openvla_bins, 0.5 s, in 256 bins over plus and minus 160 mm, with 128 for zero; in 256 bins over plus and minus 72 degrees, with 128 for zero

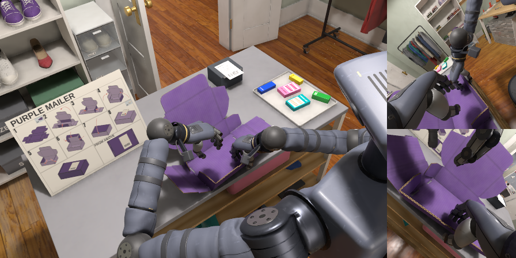R 171 115 1175, 9 68 73, -66 -51 55, 37, tips 15 21 124, 21 72 125, 4 72 125, -12 73 121, -28 75 109. L 53 67 1058, 26 57 78, -81 57 -15, 39, tips 15 -20 124, 21 -73 126, 4 -74 126, -13 -74 122, -27 -76 110. Base. Camera 988, -8 -68 -73

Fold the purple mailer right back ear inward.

130 97 104 128 128 128 98 128 128 128 128 128 128 128 128 128 128 128 128 128 128 128 124 157 131 123 116 116 103 128 128 128 128 128 128 128 128 128 128 128 128 128 128 128 128 128 128
